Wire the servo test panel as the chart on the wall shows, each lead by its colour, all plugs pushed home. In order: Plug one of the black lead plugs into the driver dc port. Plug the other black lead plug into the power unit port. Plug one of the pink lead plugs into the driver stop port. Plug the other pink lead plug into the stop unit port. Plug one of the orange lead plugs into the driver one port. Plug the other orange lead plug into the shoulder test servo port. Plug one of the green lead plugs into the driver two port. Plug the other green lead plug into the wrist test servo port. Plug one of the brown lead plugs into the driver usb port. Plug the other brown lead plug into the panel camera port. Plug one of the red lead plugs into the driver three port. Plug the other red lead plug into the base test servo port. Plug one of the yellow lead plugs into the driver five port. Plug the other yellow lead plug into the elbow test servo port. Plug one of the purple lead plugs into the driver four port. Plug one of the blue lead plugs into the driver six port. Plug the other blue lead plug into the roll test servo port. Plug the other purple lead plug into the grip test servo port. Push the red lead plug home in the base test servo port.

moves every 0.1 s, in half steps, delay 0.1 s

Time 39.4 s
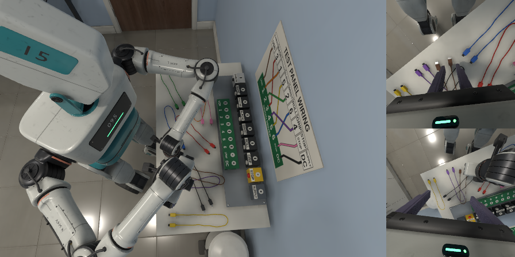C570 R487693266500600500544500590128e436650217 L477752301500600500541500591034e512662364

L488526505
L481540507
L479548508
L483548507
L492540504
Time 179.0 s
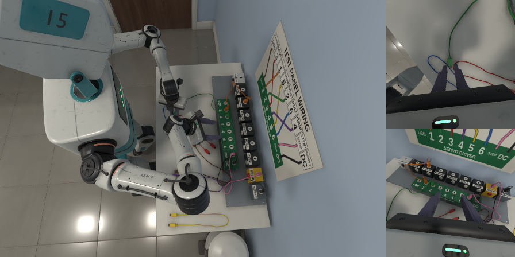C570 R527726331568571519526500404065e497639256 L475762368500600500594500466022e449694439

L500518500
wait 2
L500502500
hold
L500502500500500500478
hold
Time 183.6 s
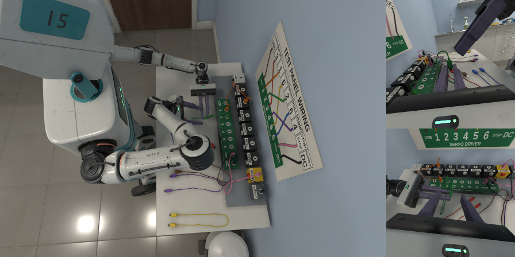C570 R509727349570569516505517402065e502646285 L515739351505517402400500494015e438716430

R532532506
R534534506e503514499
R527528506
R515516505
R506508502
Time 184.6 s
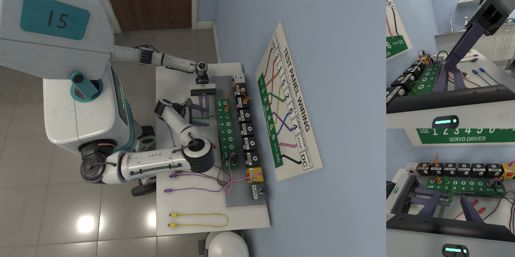C570 R517735351570570516505517402065e503651284 L515739351505517402400500494015e438716430

hold
R500500500
R500500500500500500460
R500500500500500500473
hold
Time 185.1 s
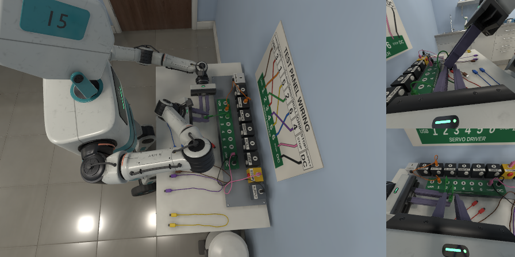C570 R517735351570570516505517402025e503651284 L515739351505517402400500494015e438716430

hold
hold
L500500500501500498500
hold
hold
L501500498500500500518
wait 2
L500500500
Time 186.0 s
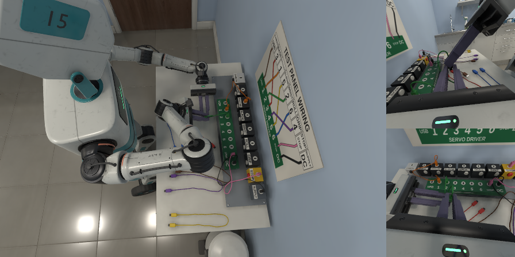C570 R517735351570570516505517402011e503651284 L515739351506517402400500494015e438717430

hold
hold
L500500506
L500498515
R503498499 L499494529
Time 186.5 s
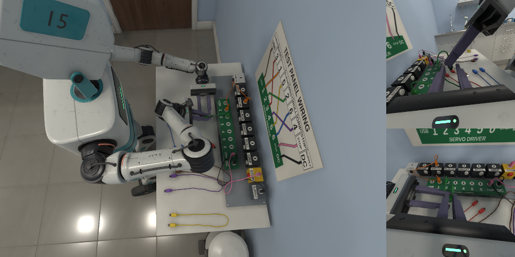C570 R517735351570570516505517402011e503651284 L515739352506517402400500494033e438716430

R509498497498500499500 L497492543
R528498492 L498492546
R553498485496500499500 L499494535
R576496480494500500500e498486466 L500496519
R591494476492500500500e497480463
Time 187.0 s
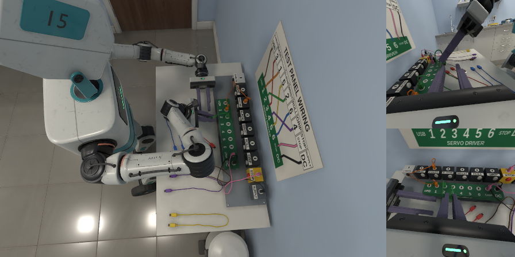C570 R526734348570570514505514401011e503650280 L514737361506517402400500494033e437715434

R598492476492500500500e497488468 L499500502
R600494475492500500500e498494472
R593500477492500500500e499498483
R584508480492500498500e501506496
R571520489492500498500
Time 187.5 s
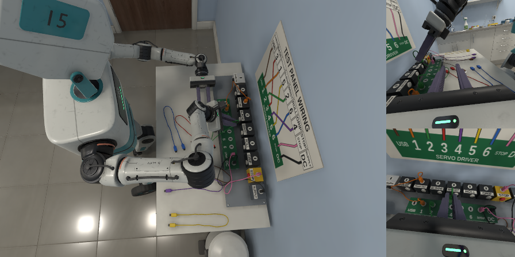C570 R552734342570571508505506400011e502647273 L514737362506517402400500494033e436714435

R556534496492500500500
R540536500494500500500
R525528501496498499500
R513514500
R504506499
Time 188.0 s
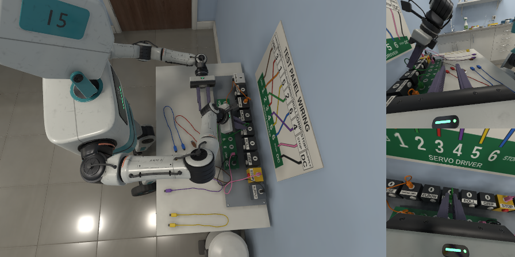C570 R564741341570571504505500400011e503653276 L514737362506517402400500494033e437714435

hold
hold
hold
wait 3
R491490495
R481480488
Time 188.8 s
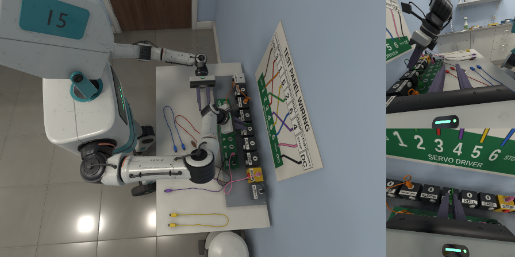C570 R564742341571571504505500400011e503653276 L514737362506517402400500494033e437714435

R470466476
R463458465e490460465
R473462452
R489474440497502501500e488488438
R515490438e490512432
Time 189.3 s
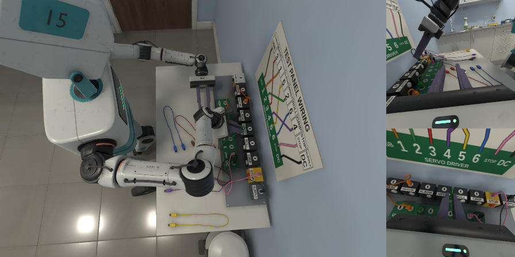C570 R557732331571571504506500400011e501645267 L514737362506517402400500494033e437714434

R539500443
R560508462
R572512485
R574514504e509516524
R566514518e511514537
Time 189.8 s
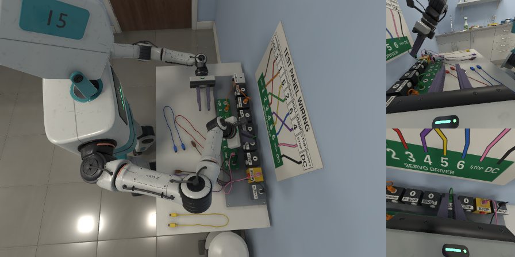C570 R571733321570571503505500400011e500649257 L514737362506517402400500494033e437714435

R543516536e512516548
R521516553e511518552
R503516558e509518551
R491518556e506514548
R485522550
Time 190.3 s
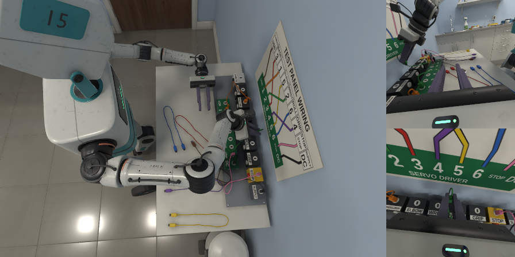C570 R578738333570571503505500400011e503654269 L514737362506517402400500494033e436714435

R483524541
R487518529
R490512518
R495510509
R499508502
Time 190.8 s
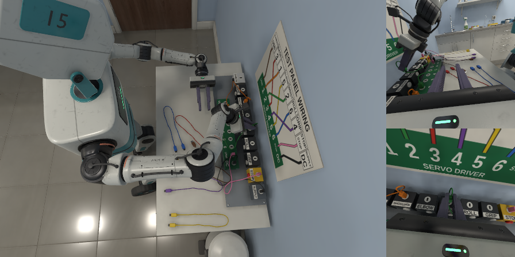C570 R575743341570571503505500400011e504658278 L514737362506517402400500494033e437714435

R500508500
R501510498
R500512500
R500512500
R500512500
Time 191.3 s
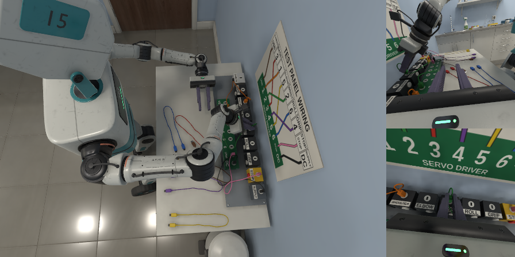C570 R575746342570571503505500400011e504660279 L514737362506517402400500494033e437714435

R500512500
R498518499
R498524499
R498530499
R496530499
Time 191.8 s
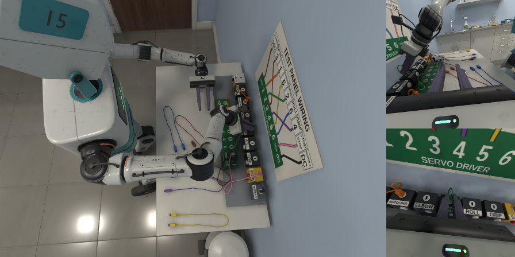C570 R575748342571570503505500400011e504662279 L514737362506517402400500494033e437714435

R496528499
hold
hold
R498516499
R498506499
R498500499e500492500
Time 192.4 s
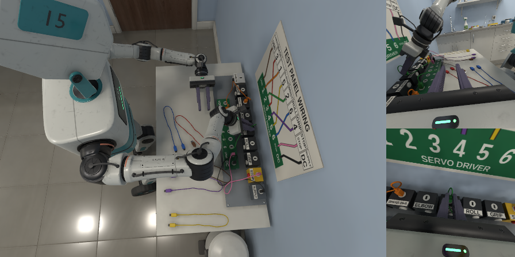C570 R575748342572569503505500400011e504662279 L514737362506517402400500494033e436714435

R498498499e499490502
hold
R498498499500500500500
hold
hold
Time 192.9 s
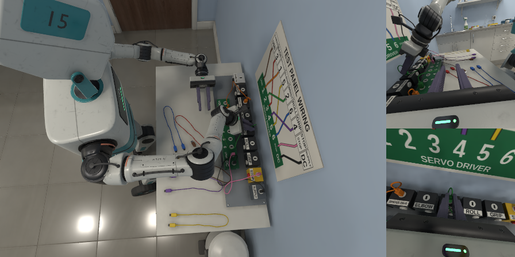C570 R575748342571571503505500400011e504661279 L514737362506517402400500494033e436714435

R498498499500500500515
R498498499500500500513
hold
hold
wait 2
R496494501
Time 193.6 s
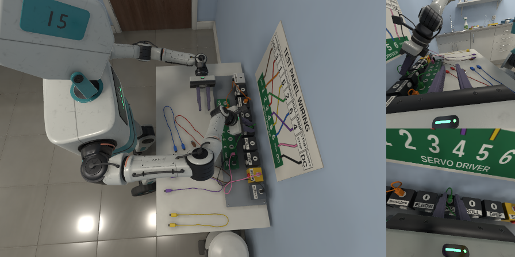C570 R575748341571571504505500400024e504661279 L514737362506517402400500494033e436714435

R489484501
R477470499 L497500495506500502500
R463452497 L492502485513500504500
R454438492 L486502471526498510500
R448434484e491446468 L478504456539496516500
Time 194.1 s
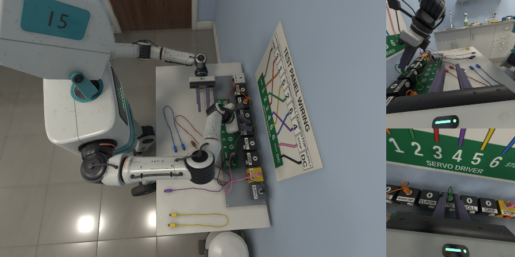C570 R569739341571570504505500400024e504656276 L513737359505524403400498494033e436714436

R449446463499496502540 L475506446549494517500
R455466436499494502540 L472506443553492519500
R462482415499492502540 L470504442555488519500
R463492405499490502540 L471502445555486517500
R464494401500490500536e456514373 L471502447555486517500
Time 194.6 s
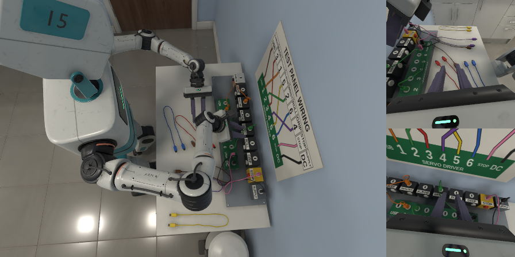C570 R556728326570571508511500401040e500646258 L506738344504567426403486482033e442702441

R465496399500490500500e444532371 L472506449555484517500
R465498399499490502500e427538370 L475514459555482513500
R464496401500490500500e412546380 L480528471555482511500
R465494403498490499500e400544391 L485540481553482510500
R465496405500490500500e386548404 L488548486552482508500
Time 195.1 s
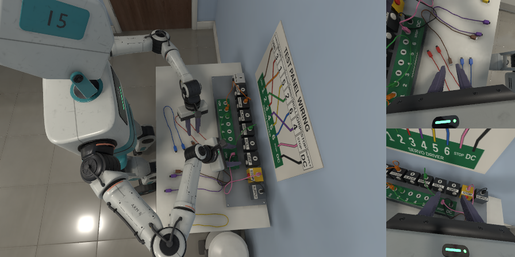C570 R546727298569571515521500402065e482654223 L499743333501595470409489460033e463686423

R470496422500492500500 L490544493545484504500
R480498443 L493530496531490501500
R491498468498498499500 L496516499516494501500
hold
R499500497 L500502500502500501500
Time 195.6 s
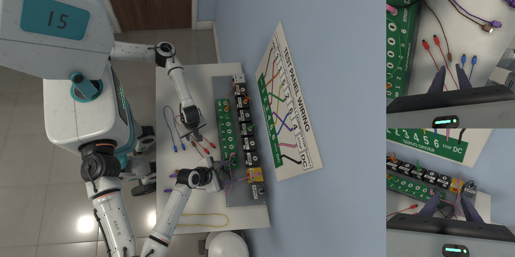C570 R540726282568571519526500404065e459663206 L497752331500600500414500449033e470682402

hold
hold
hold
L502518494500500500492
L505540489500498500500
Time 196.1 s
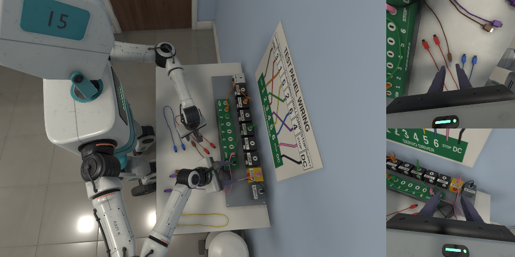C570 R540726282568571518526500403065e458663206 L497752331500600500414500449033e470682401

L505554489
L505558491
L502546494
L501530498499500497500
L500514500
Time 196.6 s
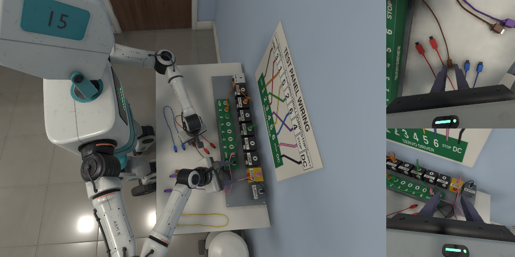C570 R540726282568571518526500403065e458663206 L498765329499600501414500449025e468687397

hold
hold
hold
L500500500500500500475
hold
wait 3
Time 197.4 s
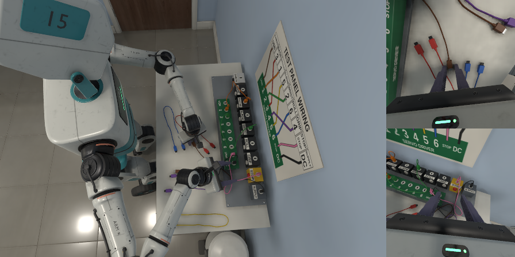C570 R540726282568571518526500403065e458663206 L498766329500600500414500448024e468688397

hold
hold
hold
L500490500
R499500502 L502476501496502501500
R494500513502500501500 L505460506484506499500
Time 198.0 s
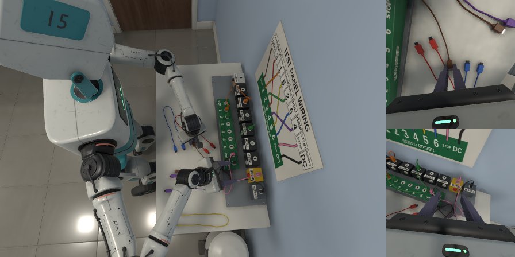C570 R540726282568571518526500403065e458663206 L498765329500600500414500449015e468688397

R488500532502502501500 L507448511473508498500
R478500558504504501500 L510442516461512496500
R469500578504506501500 L513444519451518495500
R462500589506508502500 L516454528447518494500
R460502594506508502500e596480576 L518466535446518492500
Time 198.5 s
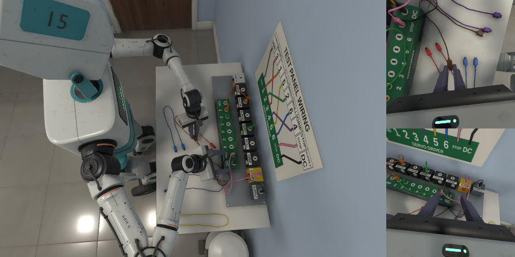C570 R534726297568571518523503403065e469660212 L501750333502594467409488461015e464687418

R462502595506508502500e597482597 L520476542447518490500
R461500597506508500500e591492606 L524482550447516488500
R461500597506508500500e580502613 L525486554446514485500
R460502594506506502500e566502617 L525484554447512483500
R460500594506506502500e554504624 L524482556447510481500
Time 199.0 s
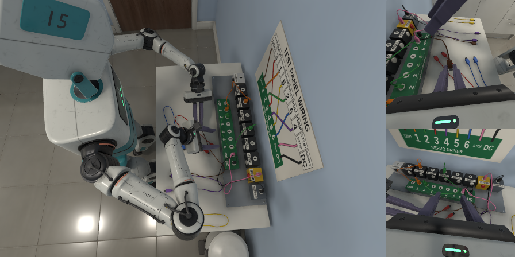C570 R524726323569570517515509402065e494657239 L507744346504566425403485482015e446699440

R461500597506508502500e543514624 L524482556449510482500
R461502597506508502500e531518623 L523484553452508481500
R462502595506506500500e516518622 L521484548453508481500
R461500591506506500500e507514613 L515484538465504485500
R464500583506506502500e499514598 L509490524476502490500
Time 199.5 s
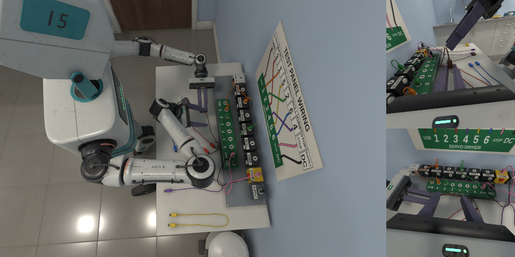C570 R513726349570570516508514401065e504660273 L514740361505525403400497494015e437711438

R473498565506504500500 L505496510489502495500
R483502541504502499500 L501500503
R494500519
R498498506
hold
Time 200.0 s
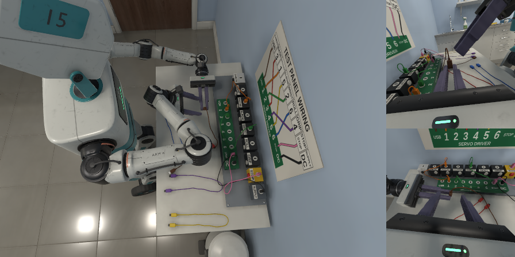C570 R508726361570570516505517402065e503664291 L514739363505517402400500495015e438712435

R500500500
R502502501
R512512502
R524524503
R532532506
R536536507
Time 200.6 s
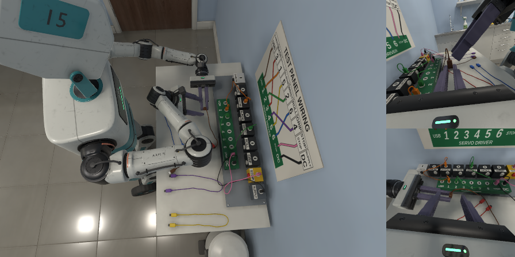C570 R511730362570570516505517402065e503665290 L514739363505518402400500495015e438712435

R528528505
R516516503
R508506502
R502502501
hold
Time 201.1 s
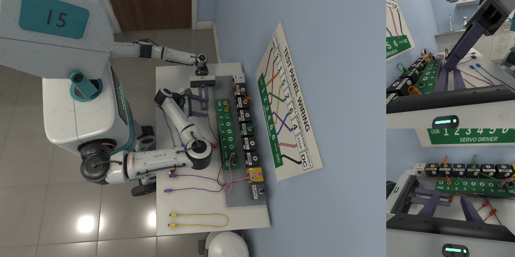C570 R517735363570569516505517402065e503668289 L514739363505518402400500495015e438712435

R500500500500500500460
R500500500500500500460
R500500500500500500460
hold
R500500500500500500460
R500500500500500500471
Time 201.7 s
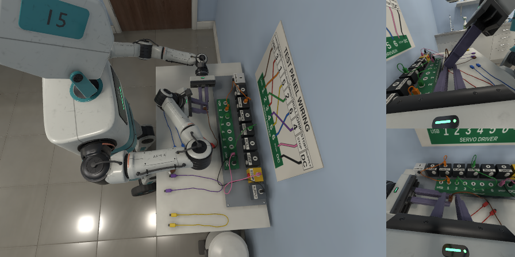C570 R517735363570569516505517402025e503668289 L514739363505518402400500495015e438712435

hold
hold
hold
hold
hold
hold
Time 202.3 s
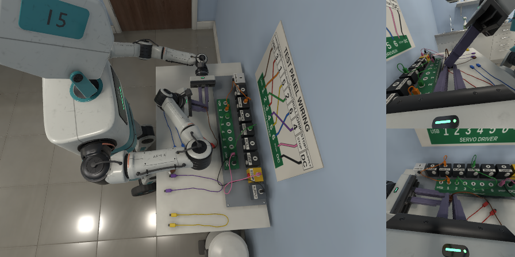C570 R517735363570569516505517402011e503668289 L514739363505517402400500495015e438712435

L500500500500500500518
hold
hold
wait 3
L500498506
L498496518
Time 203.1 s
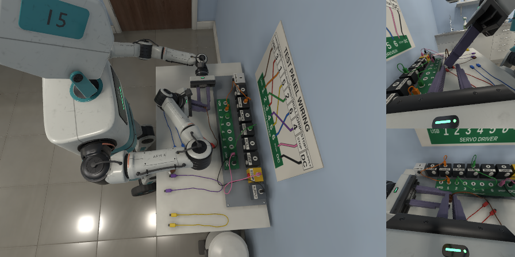C570 R517735363570570516505517402011e503668289 L514739363505517402400500495033e438712435

L496494539503500503532
L491494556508498507500
L485494562517496514500
L475498559529494522500
R503500505 L469500553539490529500
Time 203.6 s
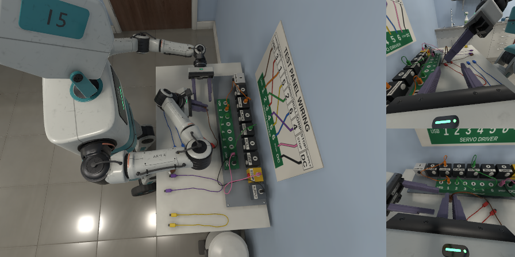C570 R517735363570569516505517402011e503668289 L512737376505527404401493492065e435708442

R507500513 L464504549546486533500
R518504531496500501500 L463504551548484534500
R533508556492500500500 L463502551547480531500
R545514571488500498500 L464502554547478529500
R549522570487500500500e479506567 L462500553547476529500
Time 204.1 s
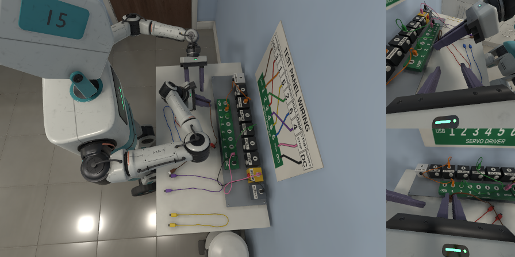C570 R522736372570570512505513401011e502668295 L502738390505567426409472469065e426694457

R551530552487498500500e481508555 L462498553548472528500
R550540526488498498500 L464498556547470523500
R543540509490498499500 L464498556548470519500
R529530503 L464496556549468517500
R515518498496500499500 L464494556548466515500
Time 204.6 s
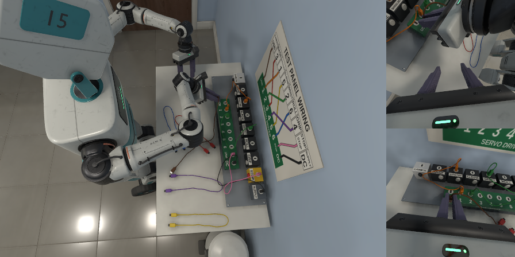C570 R535745382570571504505501400011e497672309 L492737405503593464429477433065e423681463

R506508500498500499500 L464494554547468510500
L469494545539472508500
L480494531526480504500
L490496518516490503500
hold
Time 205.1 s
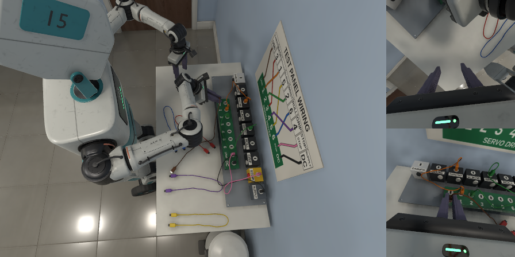C570 R536747382570571503505500400011e496673309 L484736417501600499450499413065e424676464

L498502499
hold
hold
hold
R518504502
R534510504
